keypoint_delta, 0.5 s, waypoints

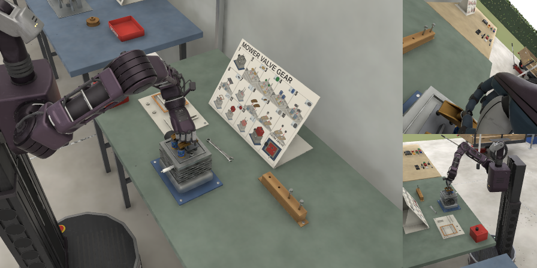R -34 892 875, 1 100 -1, 46 -1 -89, 2, tips 14 28 90, 17 47 92, 6 38 53, -8 35 47, -18 35 43. Base. Camera 1080, 1 70 71, 100 -1 0

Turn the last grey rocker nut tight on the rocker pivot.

R500500500498499507503499493t500496500i498507500m500499502r500499501l500499501 B500500500
